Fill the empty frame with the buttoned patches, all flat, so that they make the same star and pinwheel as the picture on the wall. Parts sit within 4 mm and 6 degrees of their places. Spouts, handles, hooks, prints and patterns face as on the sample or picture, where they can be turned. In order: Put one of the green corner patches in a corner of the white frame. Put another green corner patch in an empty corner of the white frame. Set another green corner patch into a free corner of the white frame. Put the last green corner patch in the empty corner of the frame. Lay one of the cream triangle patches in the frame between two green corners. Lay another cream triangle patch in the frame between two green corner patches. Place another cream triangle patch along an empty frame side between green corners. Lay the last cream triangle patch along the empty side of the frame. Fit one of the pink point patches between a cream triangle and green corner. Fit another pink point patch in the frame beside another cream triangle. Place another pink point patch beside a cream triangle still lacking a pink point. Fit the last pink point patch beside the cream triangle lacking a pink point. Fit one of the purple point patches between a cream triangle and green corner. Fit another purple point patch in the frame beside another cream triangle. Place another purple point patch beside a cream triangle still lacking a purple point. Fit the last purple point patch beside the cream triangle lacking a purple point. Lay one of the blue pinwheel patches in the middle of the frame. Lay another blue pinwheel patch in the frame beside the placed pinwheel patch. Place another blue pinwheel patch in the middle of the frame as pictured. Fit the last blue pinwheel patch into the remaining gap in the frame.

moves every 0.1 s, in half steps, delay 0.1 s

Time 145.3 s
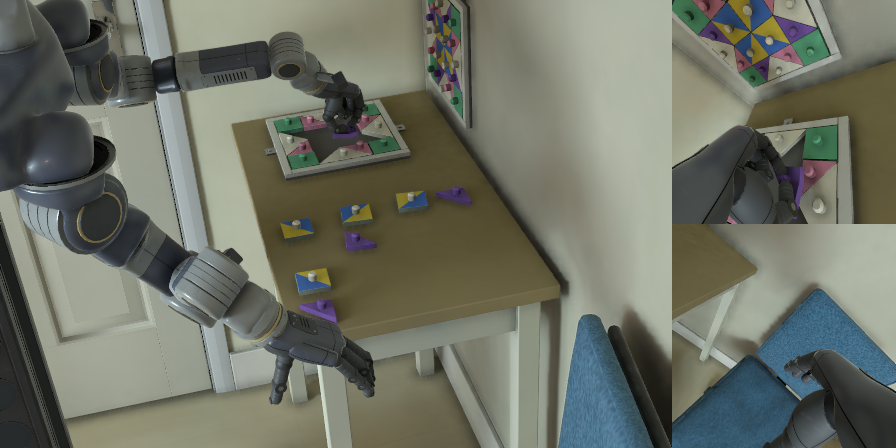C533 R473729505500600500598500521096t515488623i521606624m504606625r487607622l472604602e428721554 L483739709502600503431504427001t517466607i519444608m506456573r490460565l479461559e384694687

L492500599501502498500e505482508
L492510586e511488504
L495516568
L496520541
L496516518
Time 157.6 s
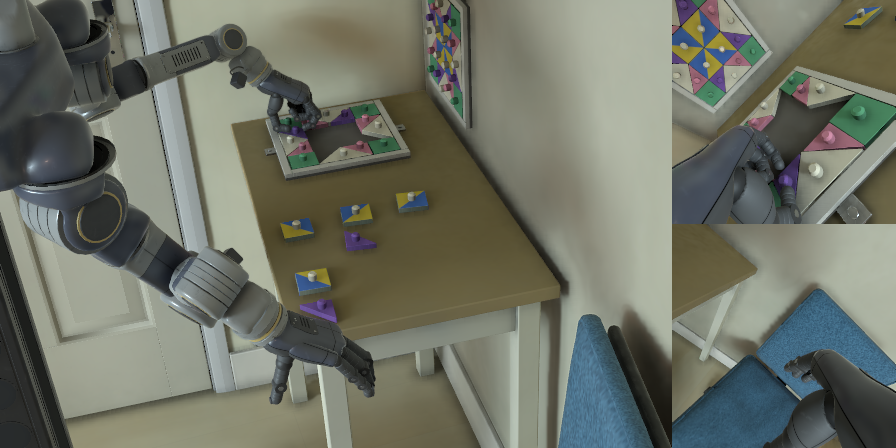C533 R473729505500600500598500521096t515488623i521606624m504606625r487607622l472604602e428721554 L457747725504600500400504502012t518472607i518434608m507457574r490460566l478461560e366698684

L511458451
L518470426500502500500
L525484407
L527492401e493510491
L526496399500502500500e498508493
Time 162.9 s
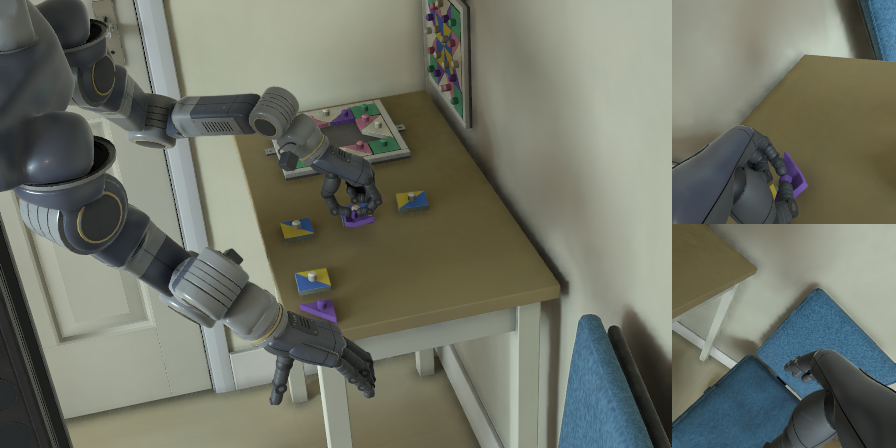C533 R473729505500600500598500521096t515488623i521606624m504606625r487607622l472604602e428721554 L486740631504600500400504506001t518466606i519444607m507457570r490459562l479460556e395710675

L507490605501494498500e465476526
L508498607500496500500e468480523
L508500607500496500500r500500501l500501501e474480518
L509500605500496500500m499500501e481478517
L507498605500494500500e486478516
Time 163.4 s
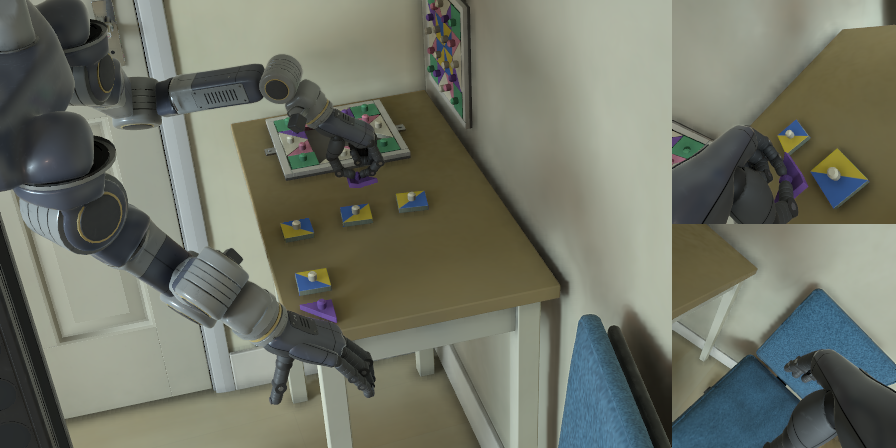C533 R473729505500600500598500521096t515488623i521606624m504606625r487607622l472604602e428721554 L489739660504600500400504502000t518466606i519445608m507457570r490459562l479460556e387704681

L506498606m500500502r500500501l501500501e493480514
L508498607501496498500r500500502e500480513
L509498605501494498500l500500501e506480513
L507498605i500501500l500500501e513480511
L507500605500496500500m500500501e520480509
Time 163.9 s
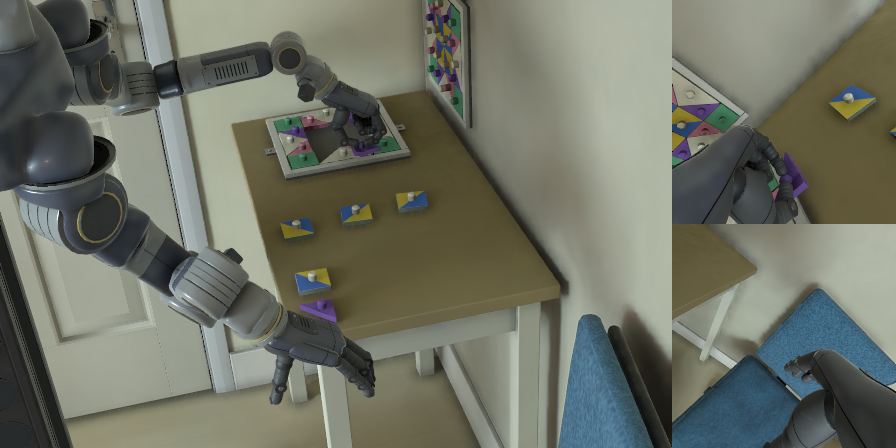C533 R473729505500600500598500521096t515488623i521606624m504606625r487607622l472604602e428721554 L491739689504600500400504498000t518466606i519444608m507457572r490459564l478461558e385698685

L508502603500494500500t500501500e527482508
L507510587e528486504
L505518570503496499500
L502518543t500499500
L500516519
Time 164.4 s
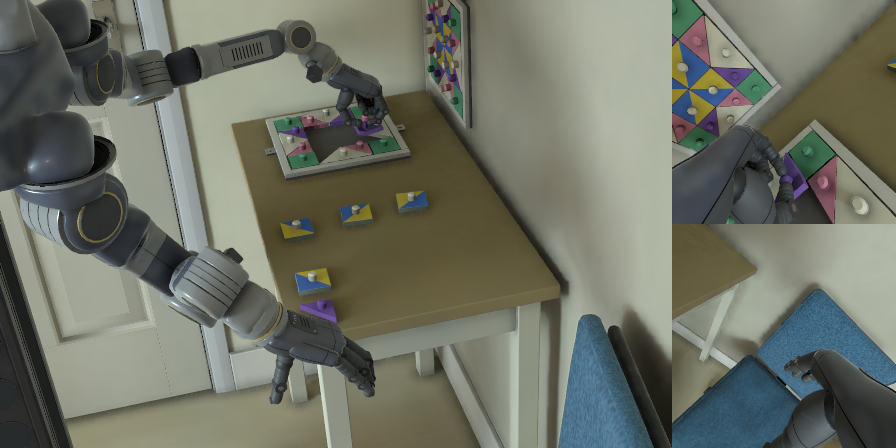C533 R473729505500600500598500521096t515488623i521606624m504606625r487607622l472604602e428721554 L493742714504600500400504494001t518467606i519445608m507457573r490459564l478461558e392694687

L499508504502498501500
hold
L499498497
hold
L499500497
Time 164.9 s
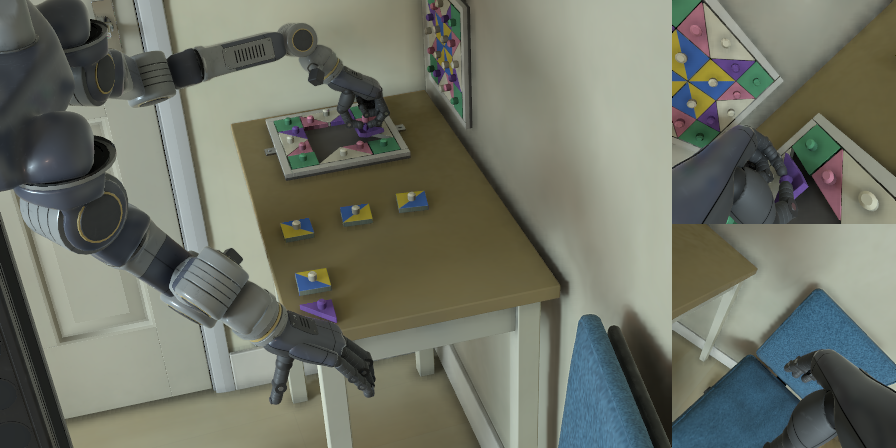C533 R473729505500600500598500521096t515488623i521606624m504606625r487607622l472604602e428721554 L493744715504600501400504493000t518466607i519445608m507457573r490459564l478461558e393694686

L499506497500502500500
L499512497
L501512496
L503510497r500501501
L511506498
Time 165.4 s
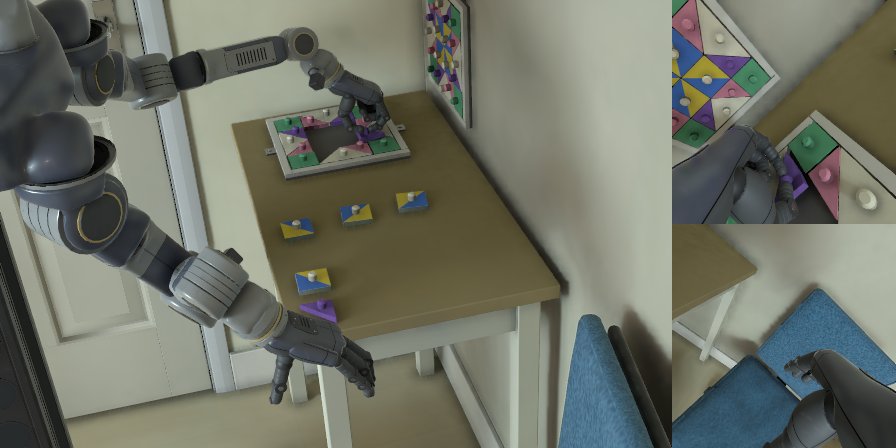C533 R473729505500600500598500521096t515488623i521606624m504606625r487607622l472604602e428721554 L494746715504600500400504494000t518466607i519445608m507457573r490459565l478461558e394695686

L522504499
L517504500
L504506499
L499502497501502498500
Lt500501500i500499500
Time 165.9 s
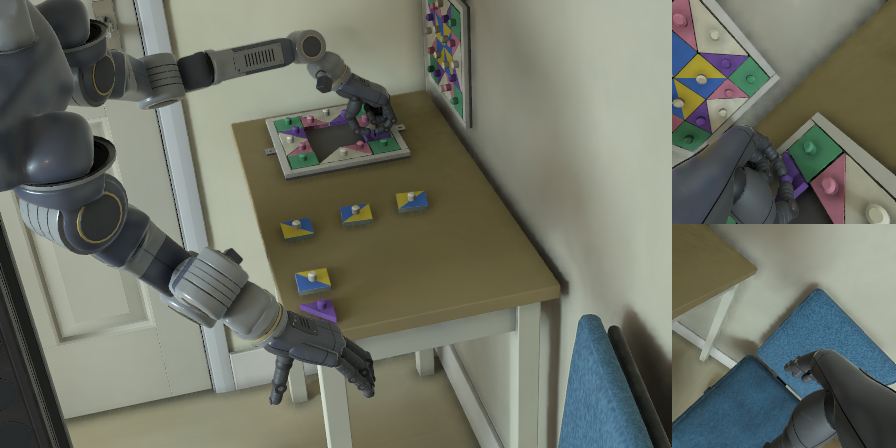C533 R473729505500600500598500521096t515488623i521606624m504606625r487607622l472604602e428721554 L497748715504600500400504494000t518466607i519445608m507457573r490460565l478461558e398695685

L501500498500500500500t500502500i500498500
Lt500504502i500496500
Lt500505501i499495500
Lt500506500i499492500m500500501
Lt499505499i498492500l500500501
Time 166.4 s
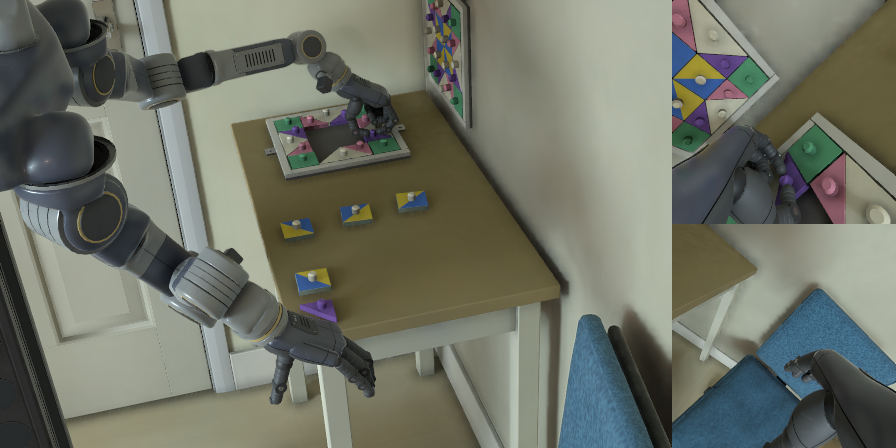C533 R473729505500600500598500521096t515488623i521606624m504606625r487607622l472604602e428721554 L497748715504600500400504495007t518471607i518441607m507457573r490460565l479461558e398695685

Lt499501499i498492501
L499492497t499500500i498491502r500500501
L498482495t500498500i500498500
L495468485500502500500i500501500m500500501
L493456468500506500500i500503500e483486511
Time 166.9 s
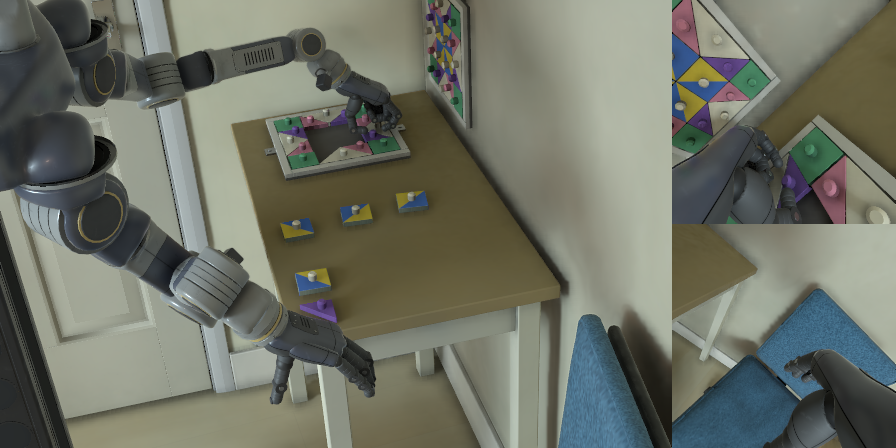C533 R473729505500600500598500521096t515488623i521606624m504606625r487607622l472604602e428721554 L497746714504600500400504495014t517473607i517432608m507457574r490460566l478461559e397695685

L488456445500508500500t500499500i500502500e475490510
L482472419500512500500e469506504
L480486401500514500500e469516497
L480494397500516500500e475518493
L482498398500516500500e479518493
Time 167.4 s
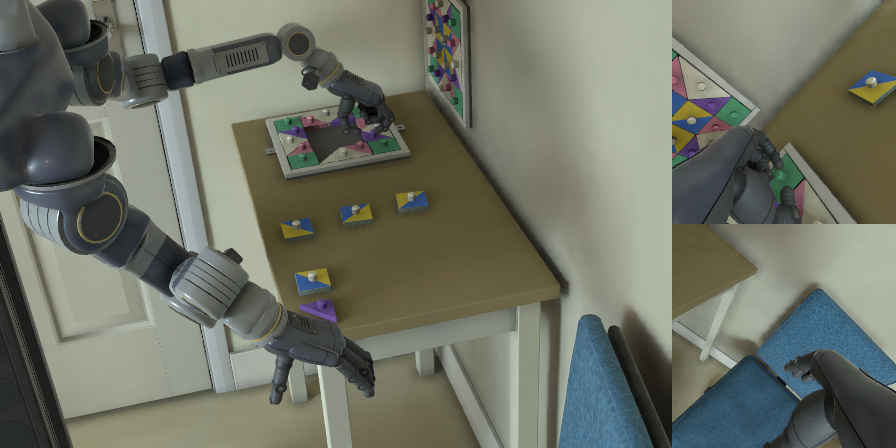C533 R473729505500600500598500521096t515488623i521606624m504606625r487607622l472604602e428721554 L493738695505600500400505505012t517472607i517434608m507457574r490460566l478461559e389695687

L482500398498514499500e484518492
L480498397497514501500
L480498397499516502500
L480500397500516500500
L480498397500514500500e501512492
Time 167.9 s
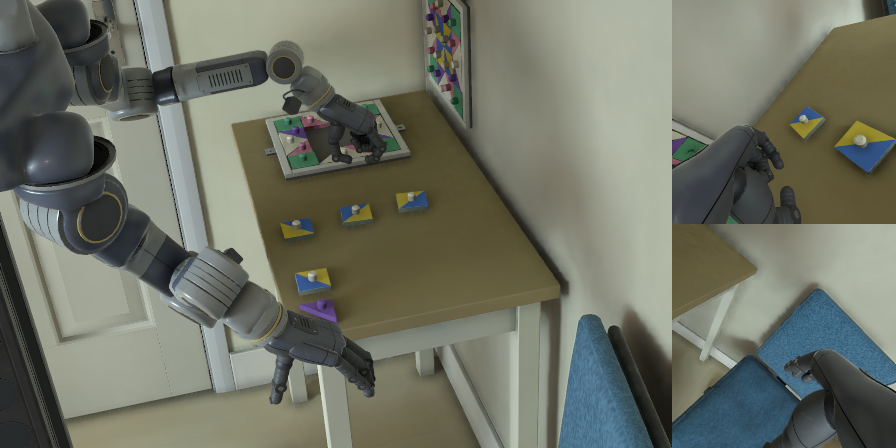C533 R473729505500600500598500521096t515488623i521606624m504606625r487607622l472604602e428721554 L488739667504600499402504519012t517472607i517434608m507457574r490460566l478461559e385700684

L480498397500514500500e506508494
L482498398500514500500e513510492
L482498398499514502500
L480498397497516501500
L480500397498516499500
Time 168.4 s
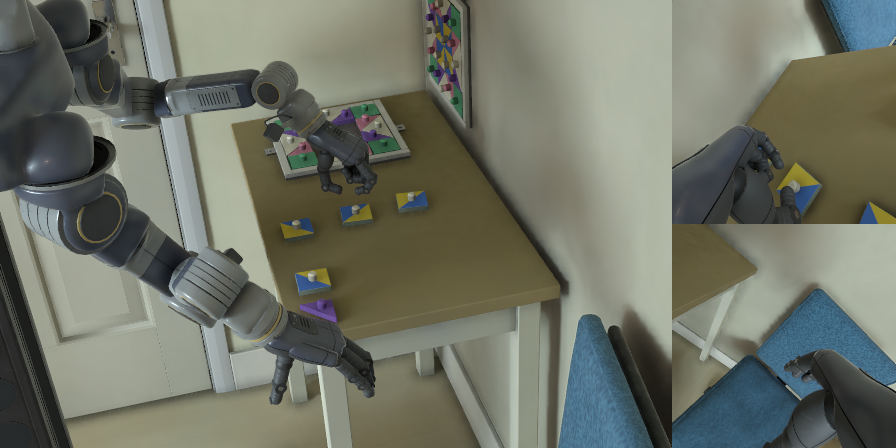C533 R473729505500600500598500521096t515488623i521606624m504606625r487607622l472604602e428721554 L483738639504600499405504532012t517472607i517434608m507457574r490460566l478461559e387703681

L480500397500514500500
L480498397500514500500e541508485
L482498398500516500500
L482498398500516500500
L480500397500514500500
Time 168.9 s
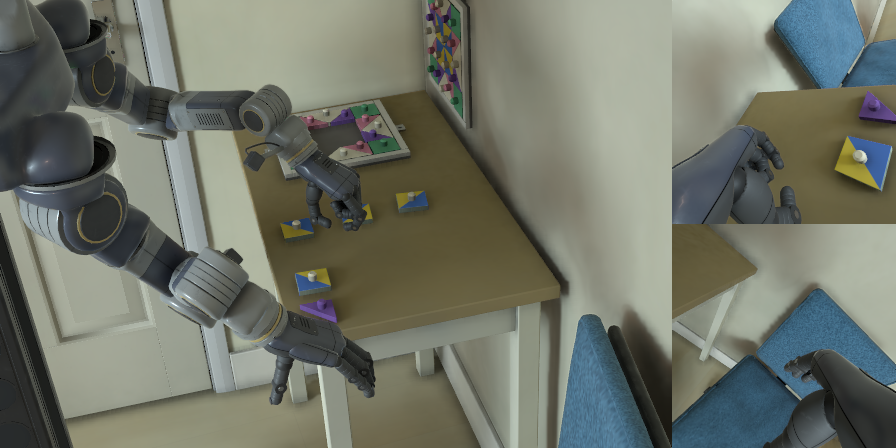C533 R473729505500600500598500521096t515488623i521606624m504606625r487607622l472604602e428721554 L478738611504600498411504545012t517472607i517434608m507457574r490460566l478461559e396707677

L479500399500514500500
L479500399500514500500e557508465
L480504401498514499500e554506462
L482514408498514499500
L485520429500512500500
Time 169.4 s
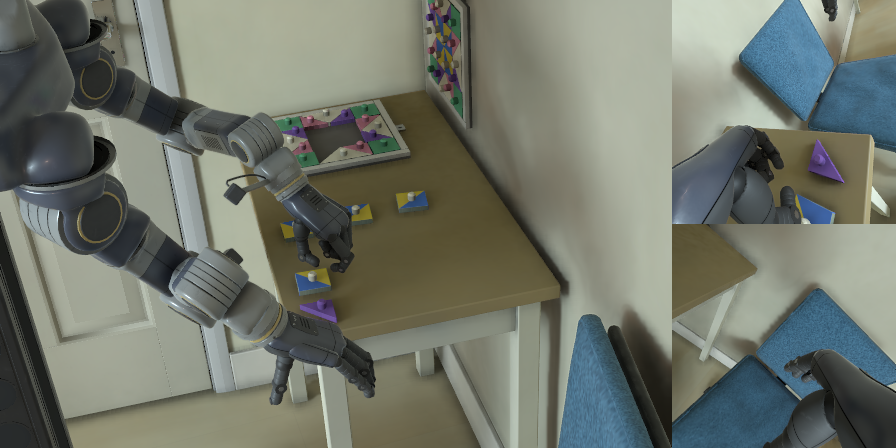C533 R473729505500600500598500521096t515488623i521606624m504606625r487607622l472604602e428721554 L473739584503600497418504557012t517472607i517434608m507457574r490460566l478461559e411710667

L490522456500508500500
L494518481
hold
hold
L500498500
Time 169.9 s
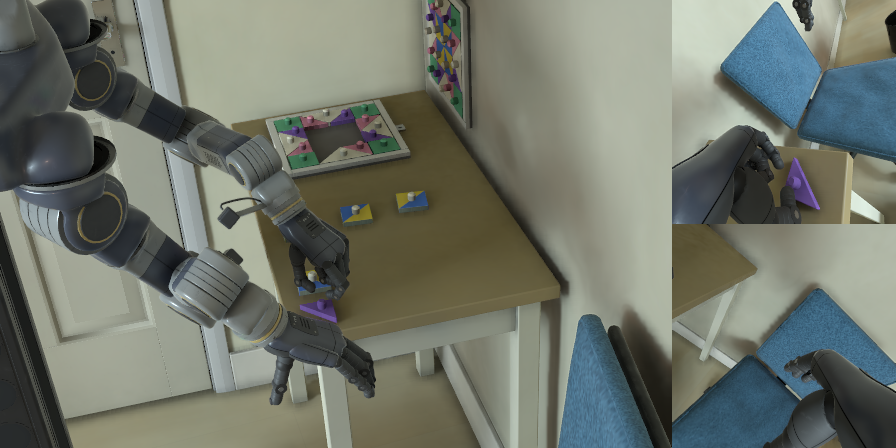C533 R473729505500600500598500521096t515488623i521606624m504606625r487607622l472604602e428721554 L472744576503600497421504561012t517472607i517434608m507457574r490460566l478461559e415713661

hold
L498506499
L498518499
L500524500
L500524500
L497520501t500496500i500505500
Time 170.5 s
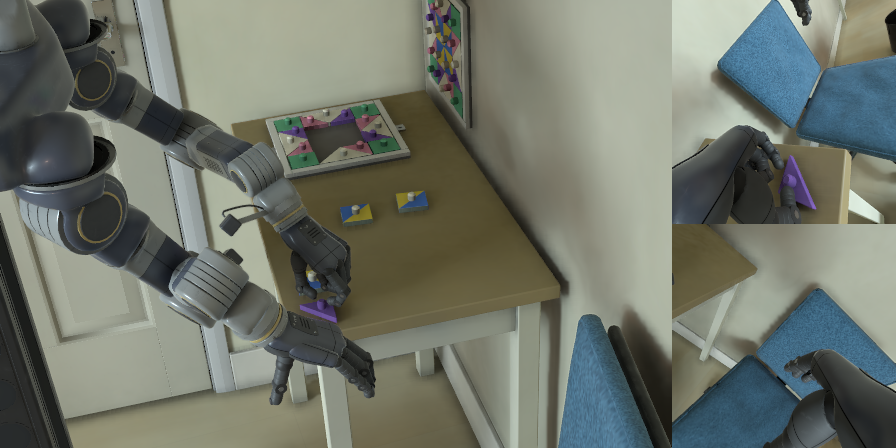C533 R473729505500600500598500521096t515488623i521606624m504606625r487607622l472604602e428721554 L472748576503600497421504561012t517472607i517434608m507457574r490460566l478461559e414714661

L498512499
Li500505500
L498500499t500498500i500504500
Lt500498500
Lt500501499i500501499m500500499r500500499
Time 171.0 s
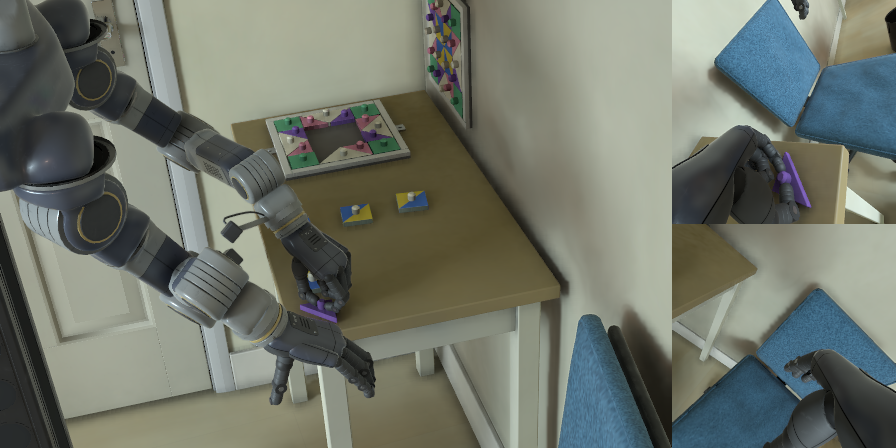C533 R473729505500600500598500521096t515488623i521606624m504606625r487607622l472604602e428721554 L472750576503600497421504561005t517468607i518440608m507457574r490460566l478461559e412715661

Lm500500498r500499498l501500498
Lt501499499i501503499m500500497r500500497
Lr500500497l501500498
Li500502500m500500498r500499498l500500498
Lt500499500m500499498
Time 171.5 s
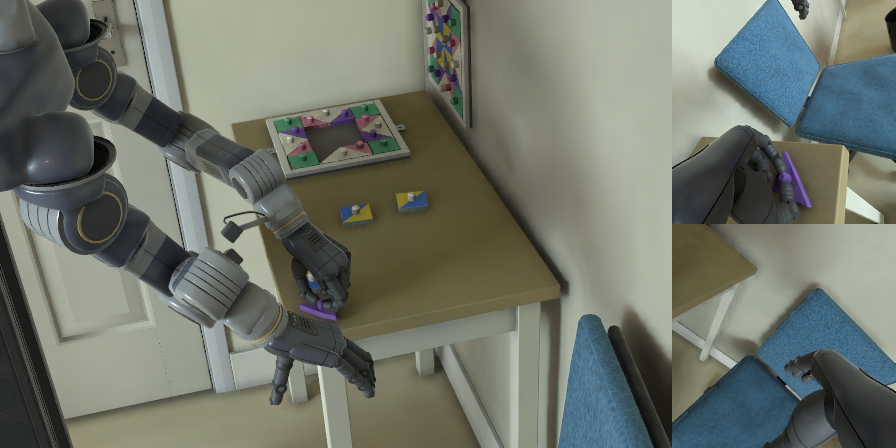C533 R473729505500600500598500521096t515488623i521606624m504606625r487607622l472604602e428721554 L472750576503600497421504561003t518467606i519443607m507457571r490460563l479461557e412715661

L497496501i500502500r500499499
L497490501
L498476506t500499500e510488508
L499460515500496500500t500498500e510484512
L500454536501488498500i500502499e495488519
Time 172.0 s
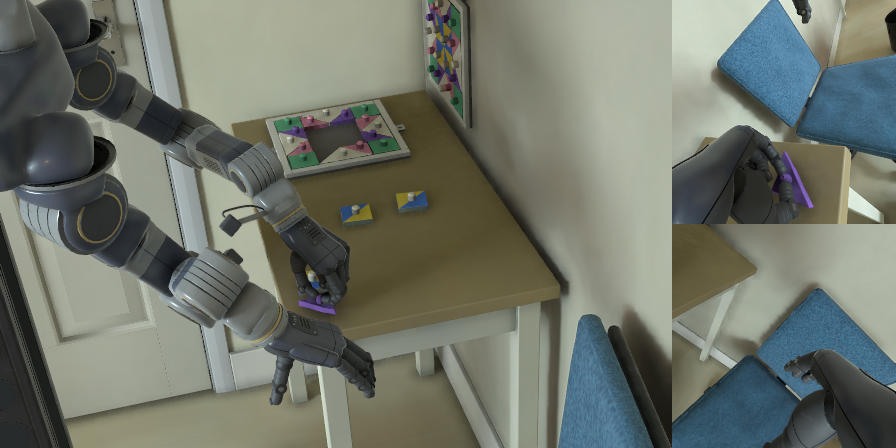C533 R473729505500600500598500521096t515488623i521606624m504606625r487607622l472604602e428721554 L472746577503600497421504561002t518466606i519444608m507456570r490459562l479461556e413714662

L499458563500478500500e473494528
L496470588500470500500e450500533
L498484601500464500500e433504533
L498496606500462500500i500501500m500500501r500500501l500500501e427506527
L498500606500462500500t500499500e426504522
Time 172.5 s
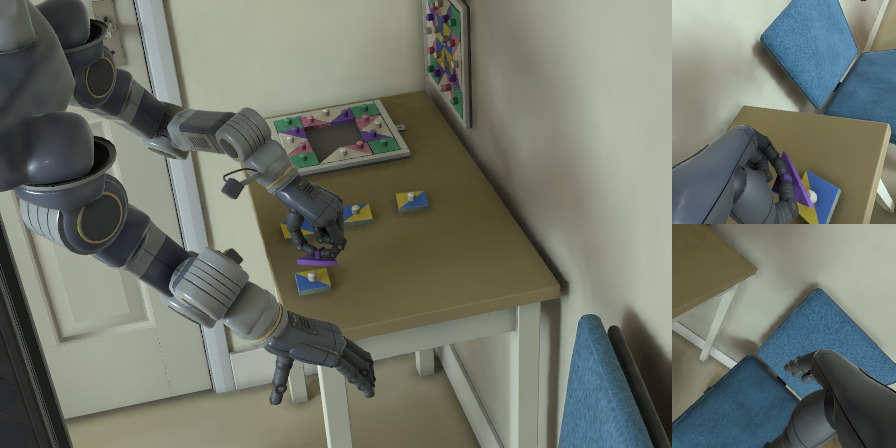C533 R473729505500600500598500521096t515488623i521606624m504606625r487607622l472604602e428721554 L472738598505600498408505538001t518466606i519444608m507456570r490459562l479461556e403713669

L497500607502464501500m500500502r500501502
L497500607502464501500l501500501
L498500606502462501500
L498498606500462500500m499500501
L500498606500462500500r500500501l500500501e456494505
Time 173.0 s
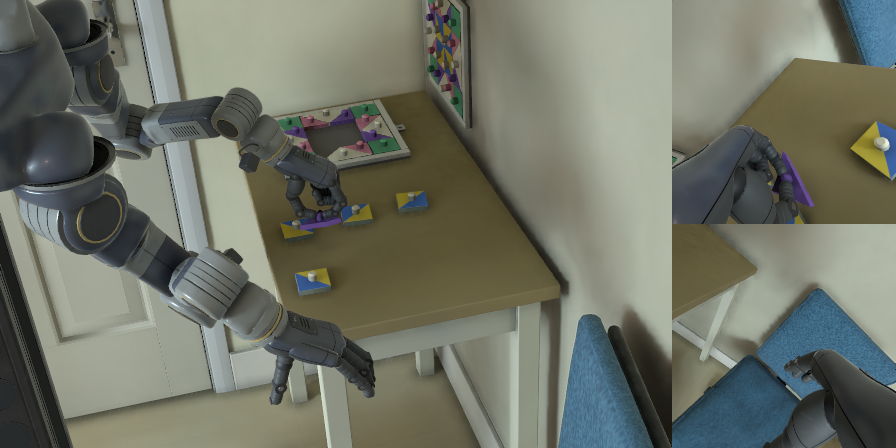C533 R473729505500600500598500521096t515488623i521606624m504606625r487607622l472604602e428721554 L471739628505600500400505503001t518466607i518444608m507456572r490460564l479461557e384714673

L498500606502462501500m500500501e464492506
L497500607502464501500e471494502
L499498608502462501500t499500500m500500501e478498501
L498498606500462500500e485496501
L498498606500462500500e489496502
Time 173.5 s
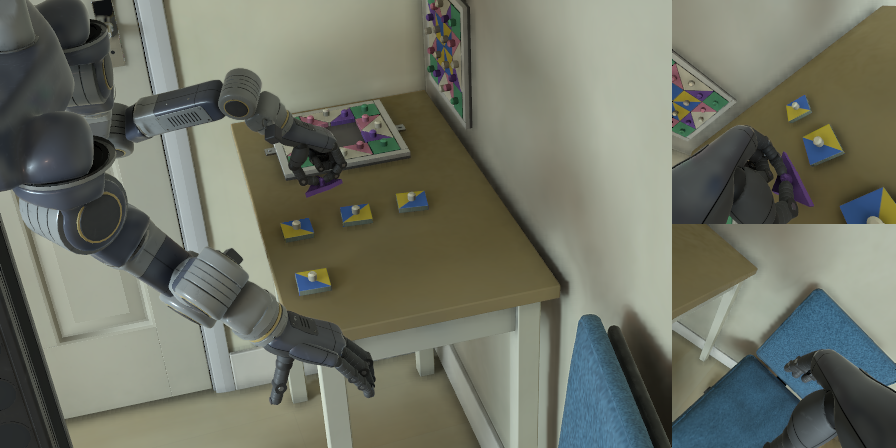C533 R473729505500600500598500521096t515488623i521606624m504606625r487607622l472604602e428721554 L471739657504600501405504468001t517466607i518444608m506456573r490460565l479461558e374713674

L498498606502462501500t500500499e496494505
L498498606502462501500e504492508
L498500606503464499500e507492509
L498502606501464498500e511492510
L500506596500464500500t500499500e516492510
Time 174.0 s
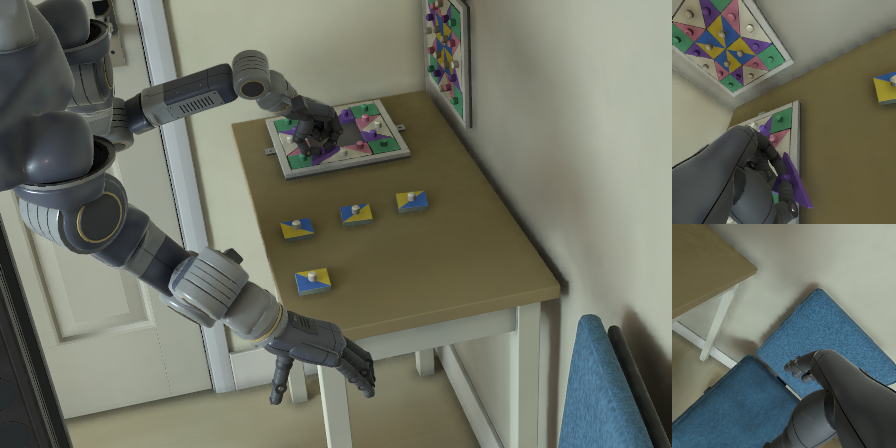C533 R473729505500600500598500521096t515488623i521606624m504606625r487607622l472604602e428721554 L471739687503600503422504437002t517466606i519444608m506456573r490460565l479461558e373711675

L499514578502466501500m500500499r500500499e519494507
L499518555502472501500t501499500l500500499
L500518530503480499500
L498512510503488499500
L498504499
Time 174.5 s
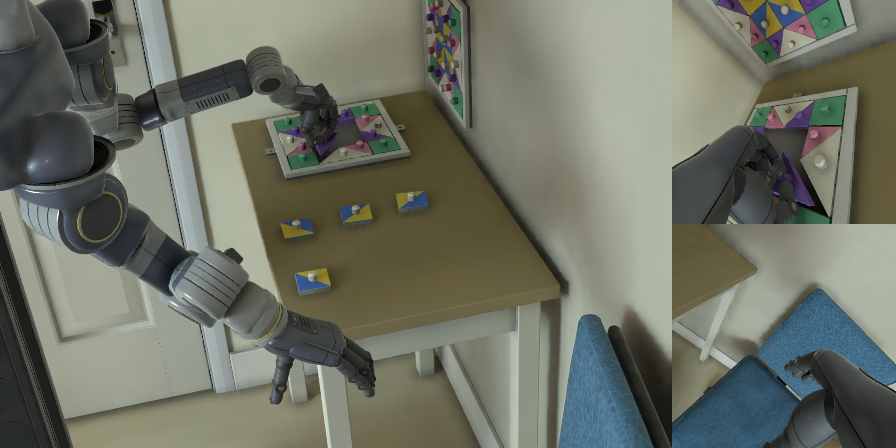C533 R473729505500600500598500521096t515488623i521606624m504606625r487607622l472604602e428721554 L471744704502600503441504419001t518466606i519444608m506456572r490460564l478461558e377710676

Ll501500501
L499498497500500500500m500500501
Lr500500501
L498502499500504500500
L498510499500514500500
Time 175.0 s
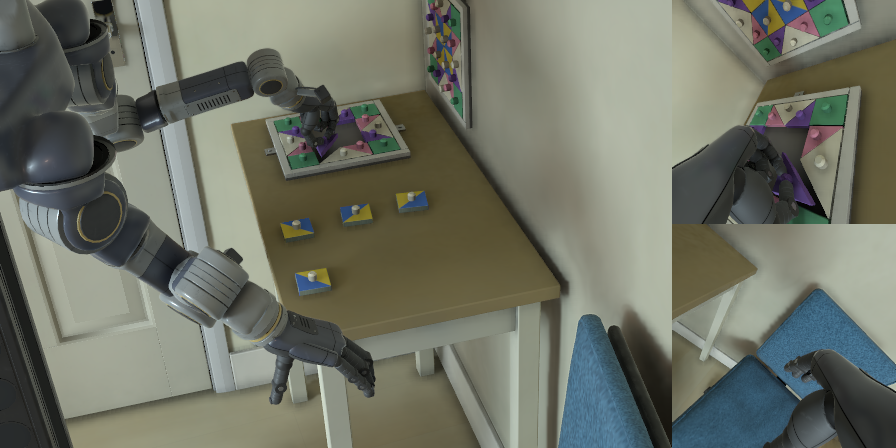C533 R473729505500600500598500521096t515488623i521606624m504606625r487607622l472604602e428721554 L471744704503600504442504419001t518466606i519444608m506457573r490460565l479461558e377710676

L498514499500514500500
L498512499500508500500
L497508490
L498504476
L499504474
